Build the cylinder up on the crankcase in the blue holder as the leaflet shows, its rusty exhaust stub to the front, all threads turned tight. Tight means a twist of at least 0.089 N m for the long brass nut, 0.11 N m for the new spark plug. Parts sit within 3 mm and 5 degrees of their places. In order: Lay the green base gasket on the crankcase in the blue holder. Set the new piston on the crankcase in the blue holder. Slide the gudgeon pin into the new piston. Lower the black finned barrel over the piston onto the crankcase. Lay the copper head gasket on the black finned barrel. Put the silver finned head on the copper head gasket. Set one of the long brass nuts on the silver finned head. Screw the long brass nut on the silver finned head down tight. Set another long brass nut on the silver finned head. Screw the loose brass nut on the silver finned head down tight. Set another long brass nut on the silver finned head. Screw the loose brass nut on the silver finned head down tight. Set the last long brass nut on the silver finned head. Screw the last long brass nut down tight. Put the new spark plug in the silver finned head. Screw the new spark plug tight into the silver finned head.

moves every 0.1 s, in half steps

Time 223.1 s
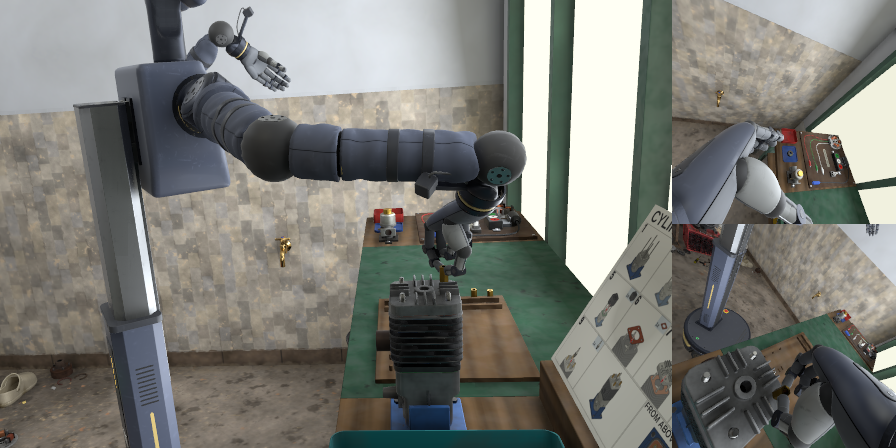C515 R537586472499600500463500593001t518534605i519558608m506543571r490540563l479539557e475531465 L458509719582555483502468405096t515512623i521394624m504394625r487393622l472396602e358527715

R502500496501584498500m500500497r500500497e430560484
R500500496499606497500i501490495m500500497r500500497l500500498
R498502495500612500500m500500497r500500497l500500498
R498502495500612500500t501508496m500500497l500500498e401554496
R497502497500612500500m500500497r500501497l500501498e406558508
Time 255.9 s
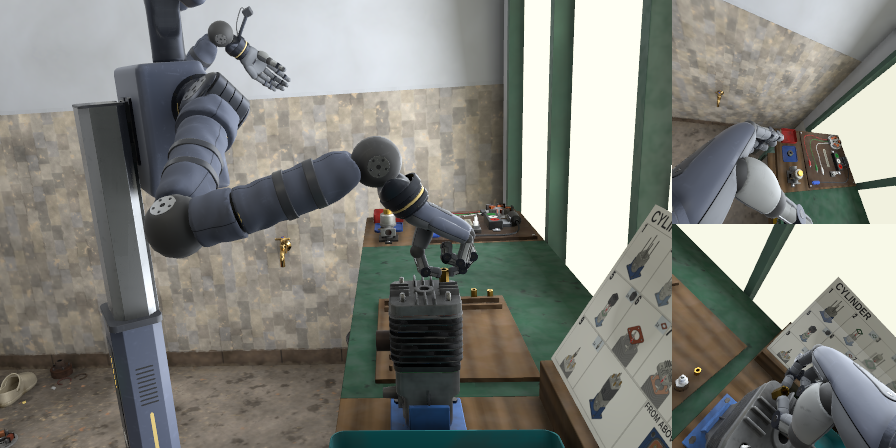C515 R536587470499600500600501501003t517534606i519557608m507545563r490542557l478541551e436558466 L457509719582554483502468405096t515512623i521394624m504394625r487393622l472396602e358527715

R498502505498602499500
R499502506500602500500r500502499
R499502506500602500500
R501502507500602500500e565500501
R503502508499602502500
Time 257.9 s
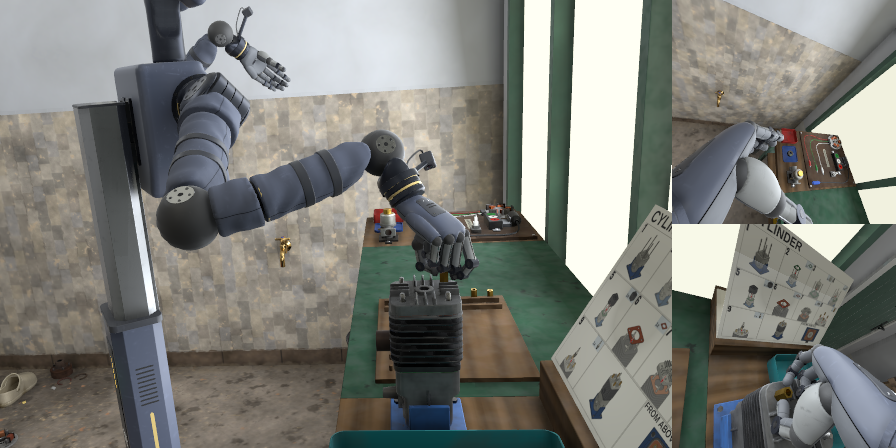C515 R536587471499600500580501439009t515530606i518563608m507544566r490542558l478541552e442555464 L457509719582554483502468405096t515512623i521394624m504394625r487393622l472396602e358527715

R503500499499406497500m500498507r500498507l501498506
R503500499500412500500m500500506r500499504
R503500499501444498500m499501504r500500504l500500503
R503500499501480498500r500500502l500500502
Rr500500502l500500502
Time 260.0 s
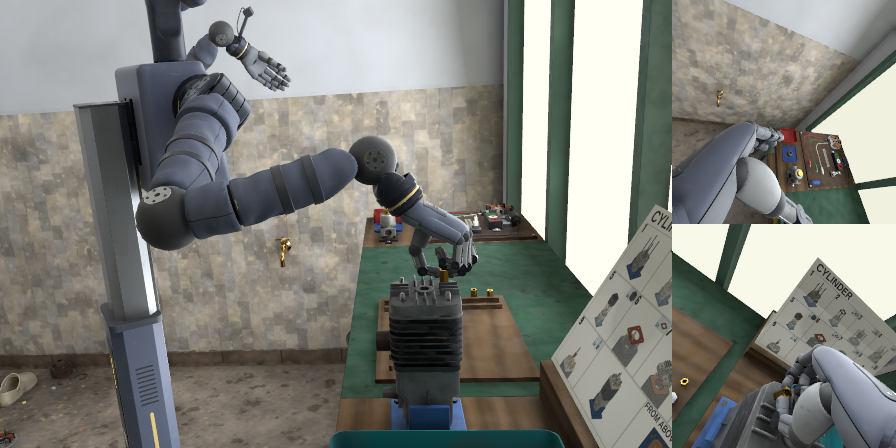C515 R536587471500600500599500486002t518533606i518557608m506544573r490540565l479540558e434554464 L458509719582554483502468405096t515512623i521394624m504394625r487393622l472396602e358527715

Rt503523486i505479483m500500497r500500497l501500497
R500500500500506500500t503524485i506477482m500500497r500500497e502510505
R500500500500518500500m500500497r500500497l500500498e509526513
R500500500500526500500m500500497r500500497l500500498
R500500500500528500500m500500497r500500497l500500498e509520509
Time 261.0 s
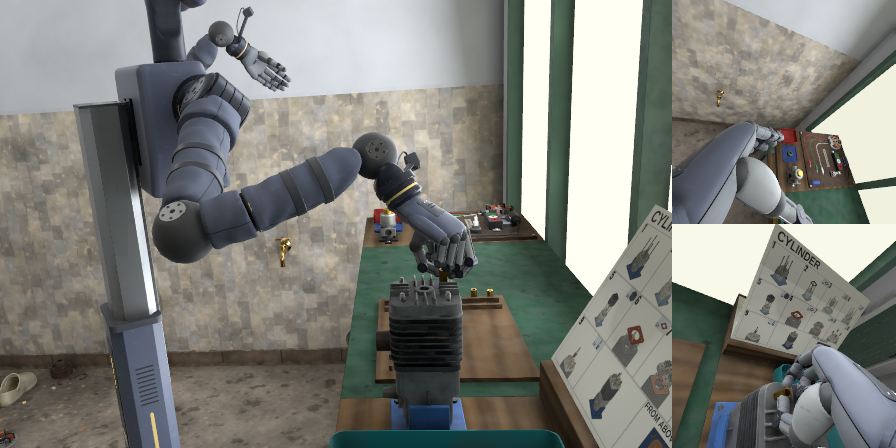C515 R536587471500600500585500447002t517534607i518557609m506544564r490541557l479541552e438561467 L458509719582554483502468405096t515512623i521394624m504394625r487393622l472396602e358527715

R500500500500528500500
R497500501500530500500
R497500501500530500500r500502499l500500499
R497500501499530502500e521494498
R497500501501530503500
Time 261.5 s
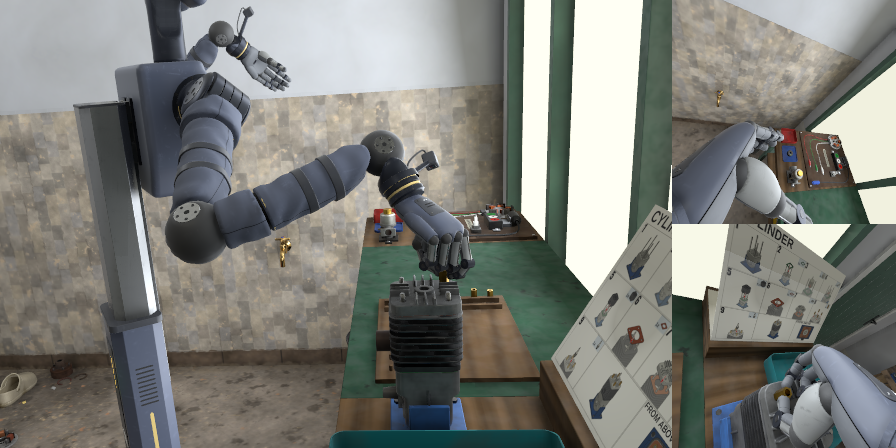C515 R536587471500600499568499426002t516534607i518558609m506545563r490543556l478542551e443561468 L458509719582554483502468405096t515512623i521394624m504394625r487393622l472396602e358527715

R498500499502522501500
R498500499500512500500
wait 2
Rt505519489i504481487
Rt501507497i501493496
Rt500499500i500501500
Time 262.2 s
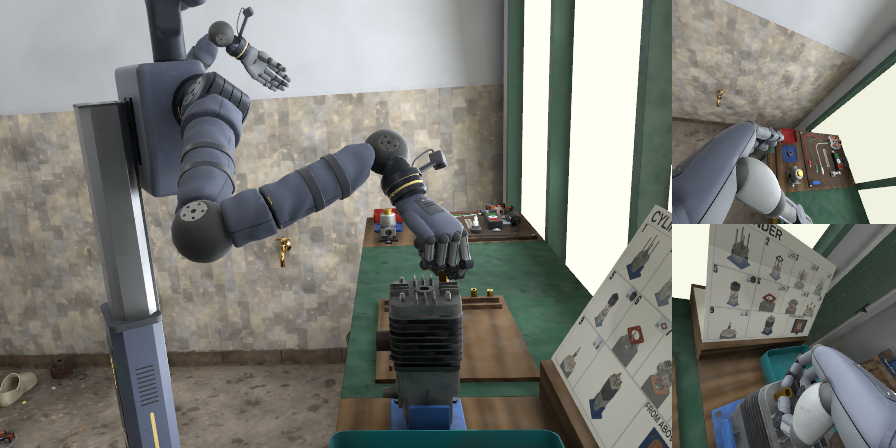C515 R536587471501600499562499421002t515534607i518558609m506545563r490543556l478541551e445561468 L458509719582554483502468405096t515512623i521394624m504394625r487393622l472396602e358527715

Rt500498500i500502500
Rt501496501i500504500
Rt500495500i499504500
Rt501492501i499509499m500499505r500498504l500499504
Rt501496500i499507499m500498507r500499503l500499503
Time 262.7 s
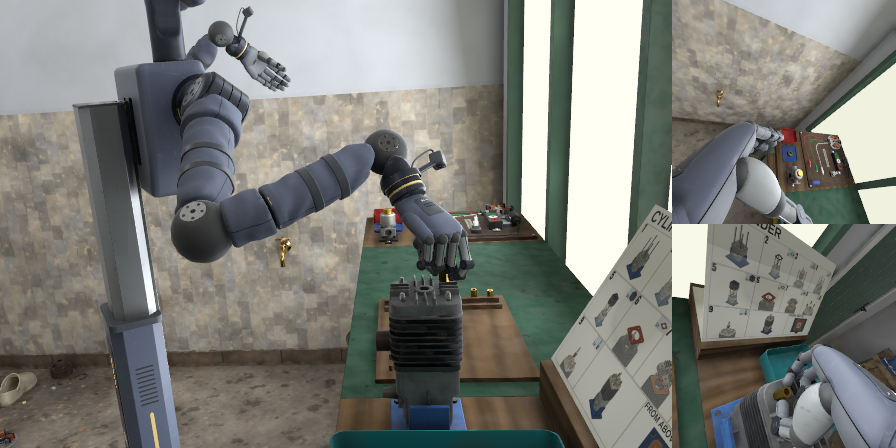C515 R535587471500600500561499421012t515527607i518564609m506544564r490543557l478541552e445561468 L458509719582554483502468405096t515512623i521394624m504394625r487393622l472396602e358527715

Rt502499499i500504499m500499507r500498507l501498506
Rm500500506r500499504l501500503
R500498500r500500504l500500503
R500486500m500500503r500500502l500500502
R499472502r500500502
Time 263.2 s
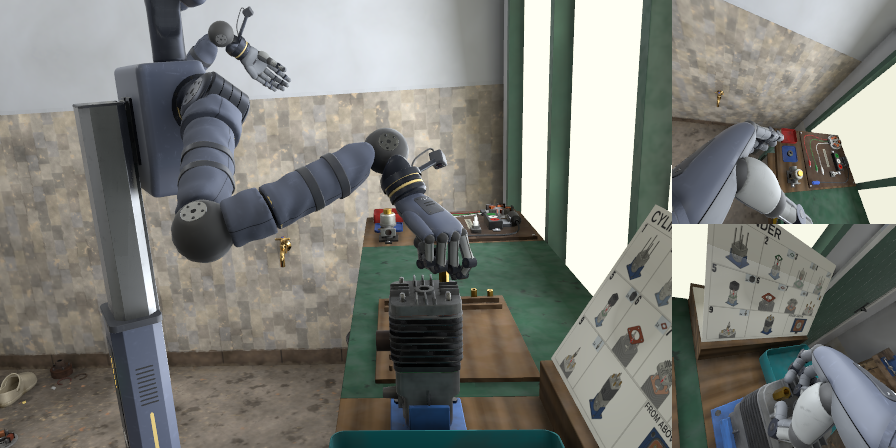C515 R535586471500600500562500421014t517526606i518568608m506543573r490541564l478540558e445561468 L458509719582554483502468405096t515512623i521394624m504394625r487393622l472396602e358527715

R500466504497500497500r500500502
R500470509492500490500r500500502l501500501
R499482517487500481500r500499501
R499494526483500475500
R500506533482500472500e472512505
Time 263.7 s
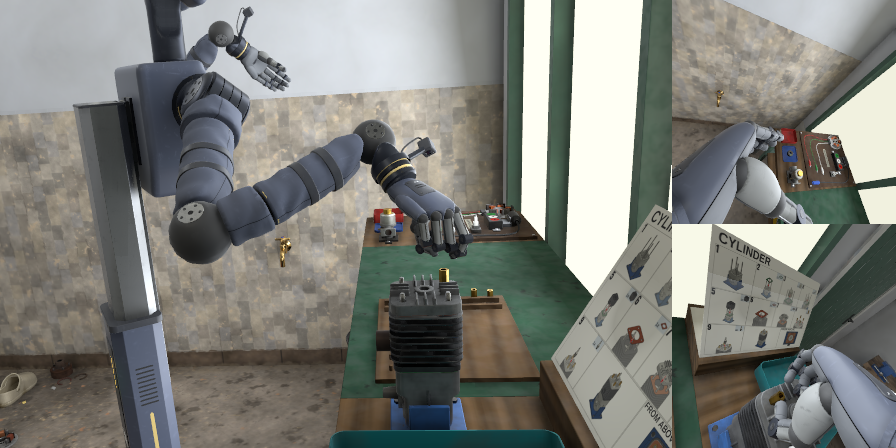C515 R536580474513599490560484422014t517527606i518568608m506543574r490540566l479540559e443562468 L458509719582554483502468405096t515512623i521394624m504394625r487393622l472396602e358527715

R500516538483502470500e475512506
R504534550487502470500e481520513
R506550560490502474500e493526516
R509566563499500484500e506530520
R510576560506498496500e517530521
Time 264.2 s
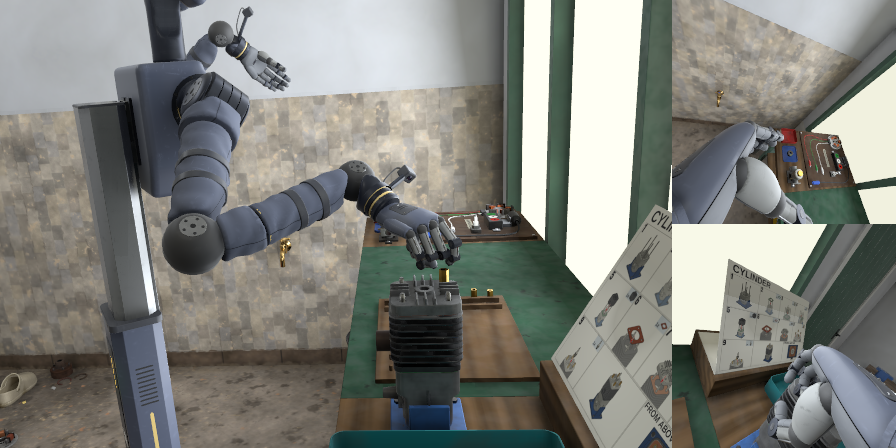C515 R538590488536591480553463424014t517527606i518568608m506543574r490540566l479540559e440568472 L458509719582554483502468405096t515512623i521394624m504394625r487393622l472396602e358527715

R512584551509496509500e523526522
R511588544513494519500e526524521
R509590537515494525500e530522520
R509592533514496528500e532522521
R508594526513496530500e533520524
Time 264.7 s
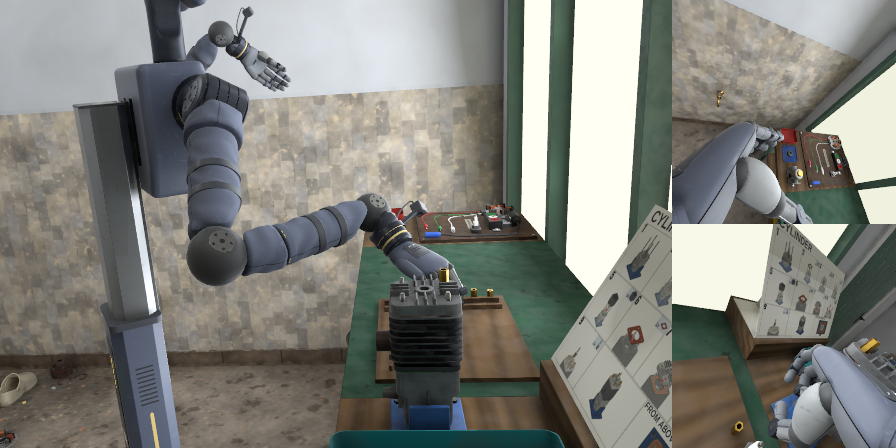C515 R540615500520598492561481423014t517527606i518568608m506543574r490540566l479540559e448575478 L458509719582554483502468405096t515512623i521394624m504394625r487393622l472396602e358527715

R508594521512498527500e530520525
R506586516510498522500
R504572511508498517500
R502550505504500511500
R499532502502500505500
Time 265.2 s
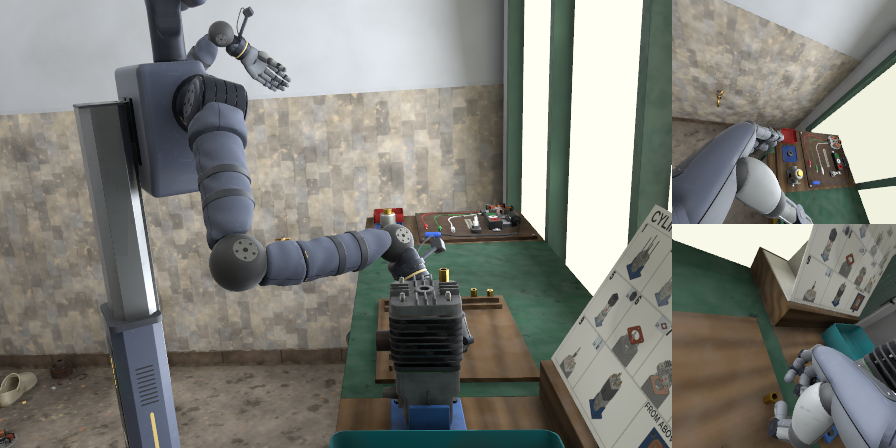C515 R541636504501600499564499423014t517527606i518568608m506543574r490540566l479540559e454580484 L458509719582554483502468405096t515512623i521394624m504394625r487393622l472396602e358527715

R500514500
R500504500
R500500500500500500500
hold
R500502500
R501510498
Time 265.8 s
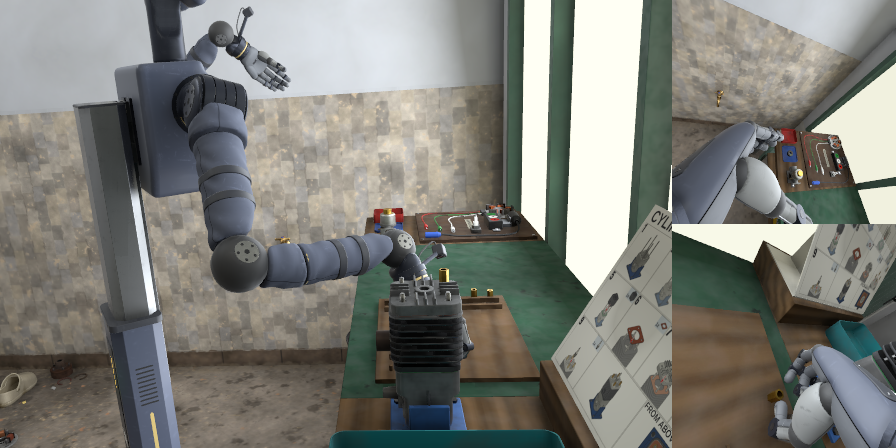C515 R541639504500600500564500423014t517527606i518568608m506543574r490540566l479540559e454580485 L458509719582554483502468405096t515512623i521394624m504394625r487393622l472396602e358527715

R501518498500502500500
R500520500
R500516500
R500510500
hold
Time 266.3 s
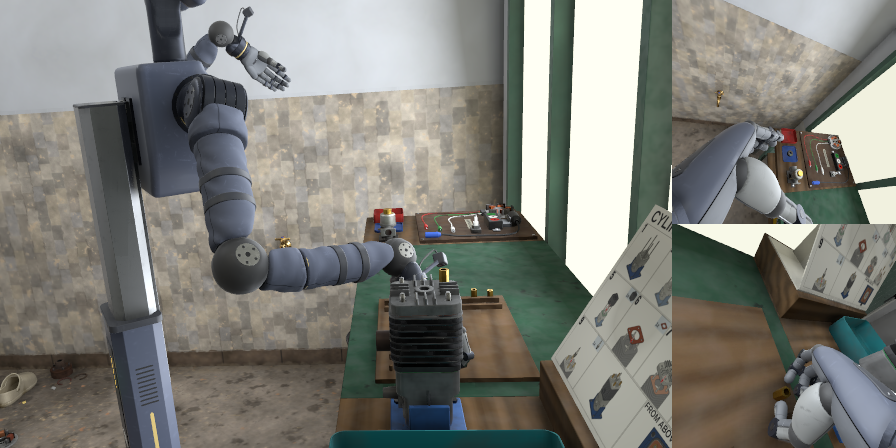C515 R541643504500600500563500422014t517527606i518568608m506543574r490540566l479540559e454582486 L458509719582554483502468405096t515512623i521394624m504394625r487393622l472396602e358527715

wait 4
R501498498
hold
hold
hold
Rt500505500i500495500
hold
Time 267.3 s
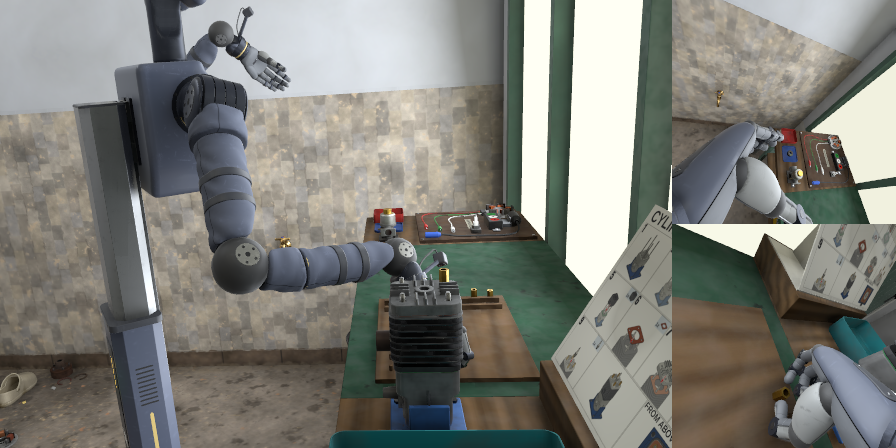C515 R541642504500600500563500422010t517529606i518565608m506543574r490540566l479540559e454582486 L458509719582554483502468405096t515512623i521394624m504394625r487393622l472396602e358527715

Ri500495500
Ri500495500
Rt500501500i500495500
Rt501502500i501495500
Rt500503500i501494500
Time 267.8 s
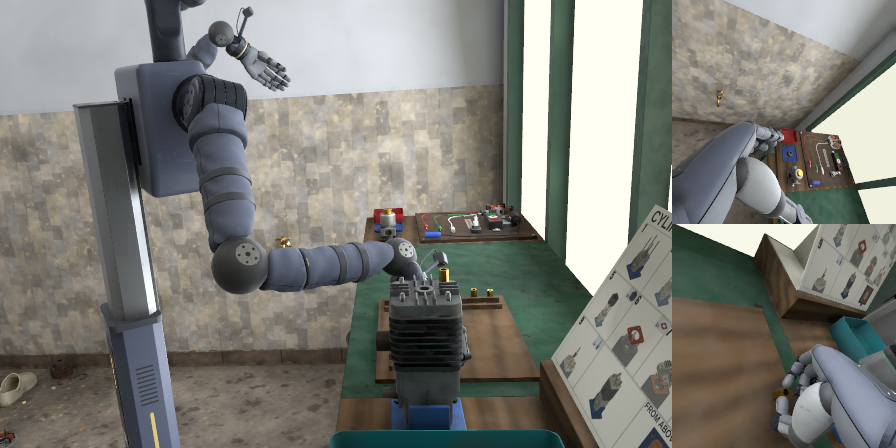C515 R541642504500600500563500422003t518532607i518558609m506543574r490540566l479540559e454582486 L458509719582554483502468405096t515512623i521394624m504394625r487393622l472396602e358527715

Rt500502500i500497500
Rt500501499i500497498
Rt501505497i501495496m500500497r500500497l500500498
Rt501507496i502493495
Rm500500497r500500497l501500497
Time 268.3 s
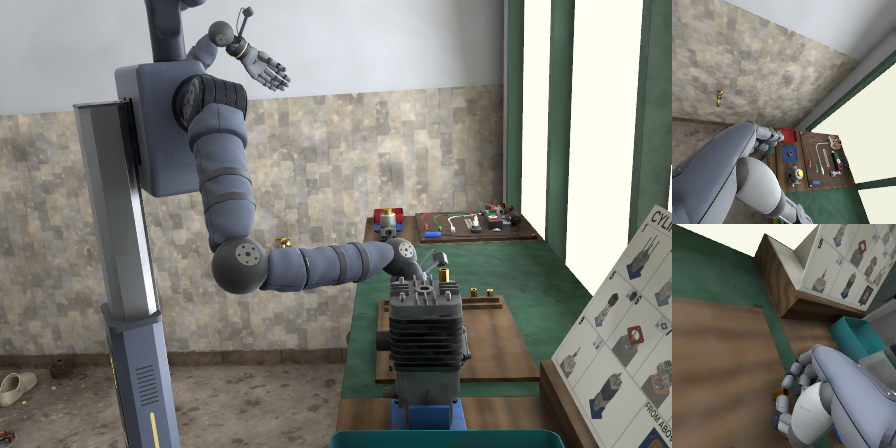C515 R541643504500600500563500422002t518534606i519557608m506543571r490540563l479540557e454582486 L458509719582554483502468405096t515512623i521394624m504394625r487393622l472396602e358527715

R500490500t500508497i501491496m500500497r500500497
R500476500m500500497r500500497l501500498
R498460499m500500497r500500497l500500498e505486485
R498448499e505482480
R498432495499498497500t501508496m500500497r500501497l500500498e500476476
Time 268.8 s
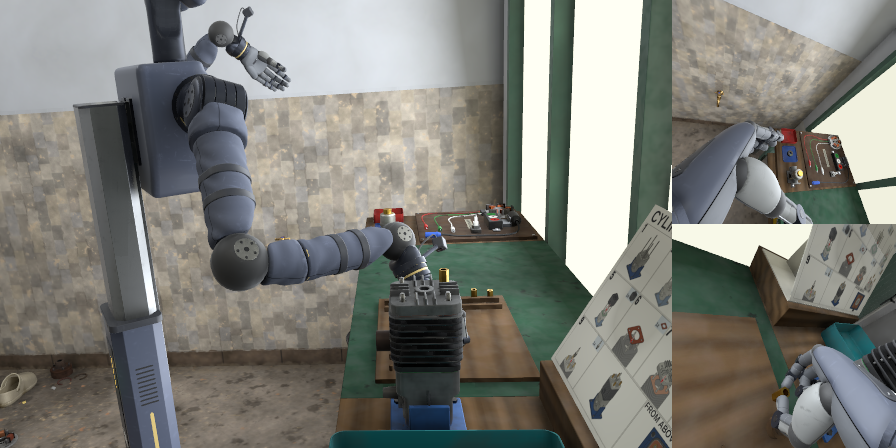C515 R541633504501600500563500423002t517534607i518557609m506543567r490540560l479540554e454579483 L458509719582554483502468405096t515512623i521394624m504394625r487393622l472396602e358527715

R494416489498494495500e493468468
R491402485496488494500m500500497l500501498e487460461
R489398482494482493500e480456458
R487400476495478491500i502491495m500501498r499501499e469454457
R485402471493476490500e459454459
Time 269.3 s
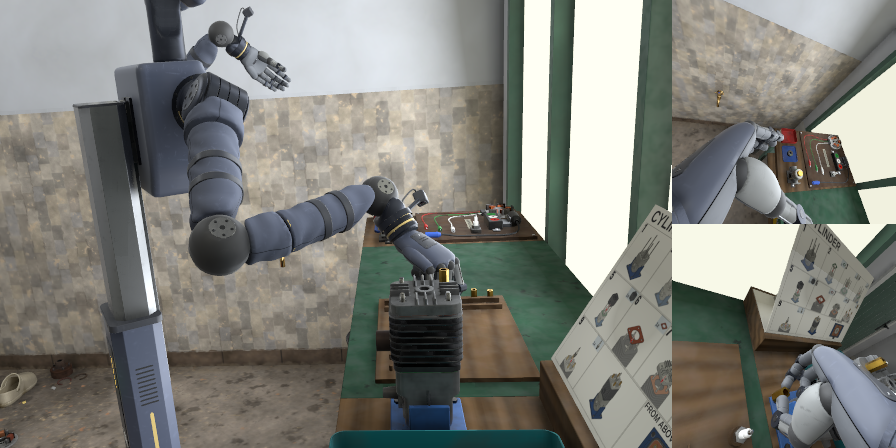C515 R539606498508600497574492433002t517534606i518557609m506544563r490541557l479541552e449568473 L458509719582554483502468405096t515512623i521394624m504394625r487393622l472396602e358527715

R483406466491472491500m500501499l500501499
R480412462491468491500m500501499r500501499
R479422460490466493500
R480432458489466495500e438488496
R480442456490466498500e445508510
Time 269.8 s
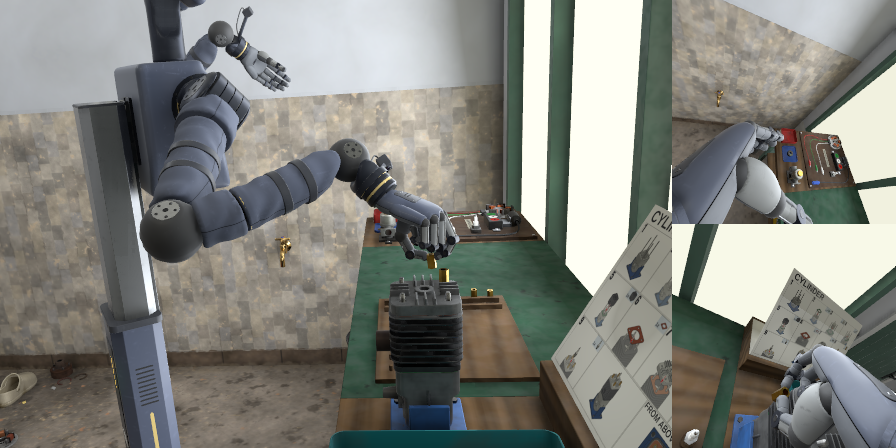C515 R533584488516598491590482460002t517534606i519557609m506545562r490542556l478542551e434560467 L458509719582554483502468405096t515512623i521394624m504394625r487393622l472396602e358527715

R480452456489466499500e454520519
R480460456490466502500e465520519
R480466456491466505500e474508510
R480470456490464507500e482502505
R480476456492464507500e489504504
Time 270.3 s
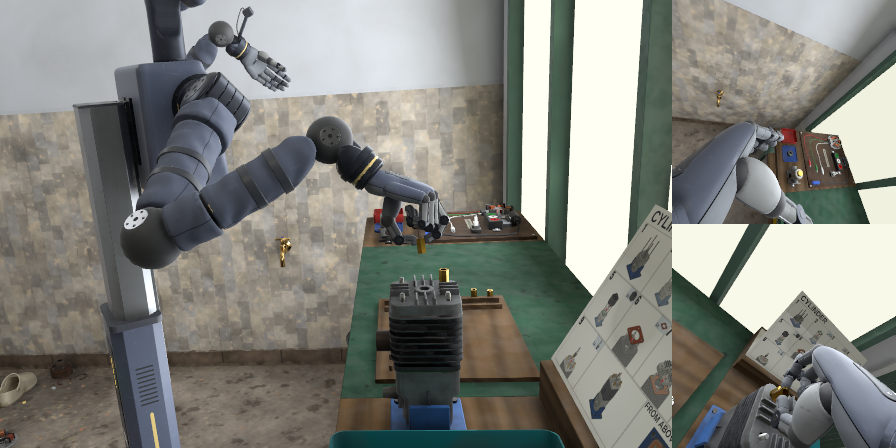C515 R528574476516598488598483493002t517534606i519557609m506545562r490542556l478542551e424563471 L458509719582554483502468405096t515512623i521394624m504394625r487393622l472396602e358527715

R480482456496466509500e498504504
R480488456498466510500e503498497
R483494455499466513500e508492493
R483500455500466513500e519496493
R482508457503466512500e522498495
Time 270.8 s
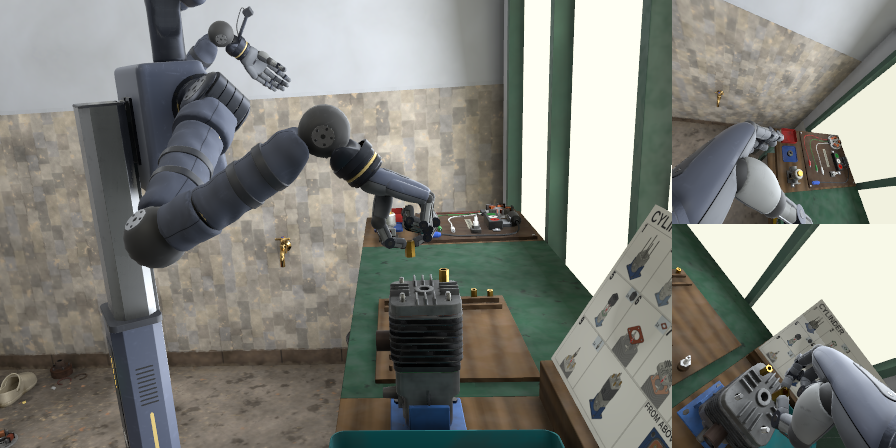C515 R522573464509599492597493524002t517534606i519557609m506545562r490542556l478542551e426563470 L458509719582554483502468405096t515512623i521394624m504394625r487393622l472396602e358527715

R483516459505466513500
R485522465508468512500
R487528470508474512500
R492530479505482509500
R497530488505490504500
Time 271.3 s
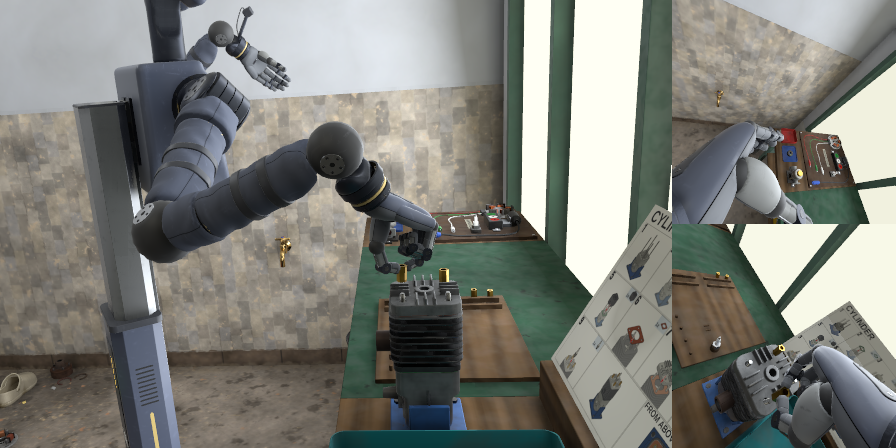C515 R519579456501600499588500547002t517534606i519557609m506545562r490542556l478542551e430560468 L458509719582554483502468405096t515512623i521394624m504394625r487393622l472396602e358527715

R498522495
R498510499499500502500
hold
hold
R502506501
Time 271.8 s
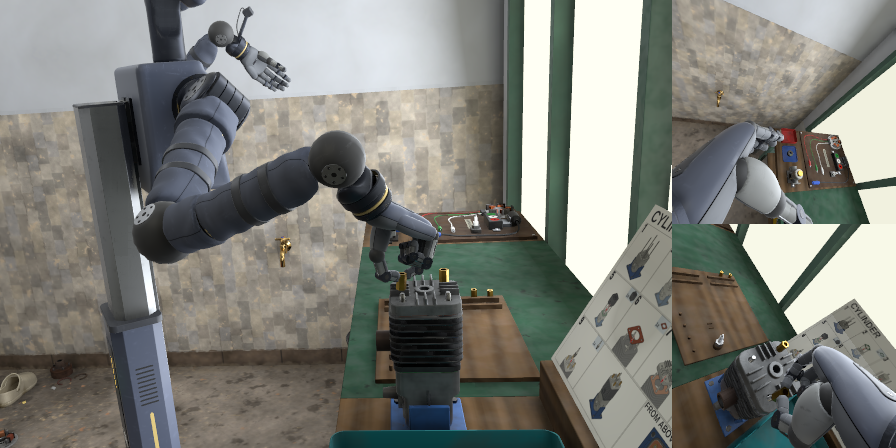C515 R519582456500600500588500547002t517534606i519557609m506545562r490542556l478542551e431561468 L458509719582554483502468405096t515512623i521394624m504394625r487393622l472396602e358527715

R503512499
R501514498
R500512500
R500510500
R498508499
